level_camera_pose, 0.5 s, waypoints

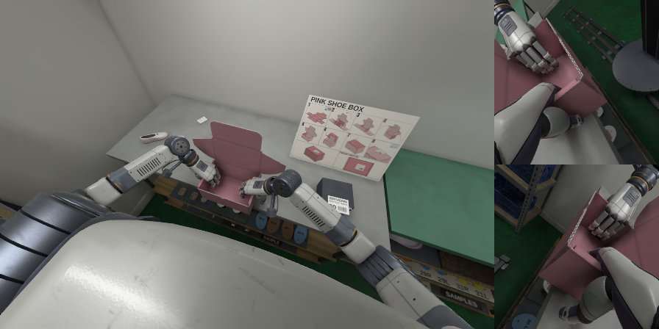R 22 657 278, -1 100 3, -93 -2 36, 70, tips 15 4 125, 21 90 125, 4 89 125, -12 90 121, -28 92 108. L -183 655 352, -11 99 6, -92 -12 36, 5, tips 16 -51 124, 20 -71 125, 5 -70 125, -12 -70 121, -28 -90 109. Base. Head 21 56. Camera 1532, 0 82 57, 100 0 0
R505664319499600503407498536070t500500500i500500500m500500500r500500500l500500500 L454664338489599506408488536005t500500500i500500500m500500500r500500500l500500500 B500500500 E500500

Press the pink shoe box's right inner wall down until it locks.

R508663318500600498406501535053t500507500i500490500m500490500r500490500l500489501 L454667338491600504407490536000t502479490i500503499m500506499r500503499l501500500
